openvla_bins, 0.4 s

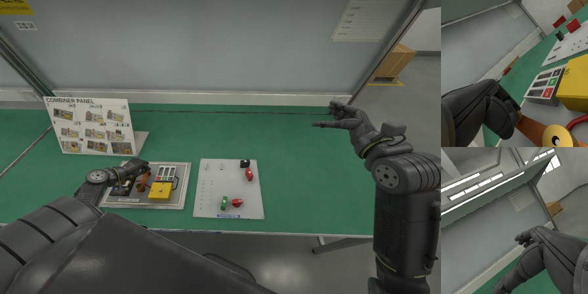R 280 -88 419, -65 -39 65, 72 -59 37, 81, tips 13 -10 103, 18 89 104, 3 90 105, -11 90 102, -24 88 86. L -345 109 745, 24 32 91, -54 83 -15, 0, tips 17 -37 67, 14 -46 106, 5 -37 63, -8 -33 56, -19 -33 50. Base. Camera 1548, 0 -64 -77

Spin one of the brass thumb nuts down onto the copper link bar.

128 128 128 128 128 128 255 128 128 128 128 128 128 128 128 128 128 128 128 128 128 128 122 139 119 128 128 128 0 128 128 128 128 129 128 128 128 128 128 128 128 128 128 128 128 128 128
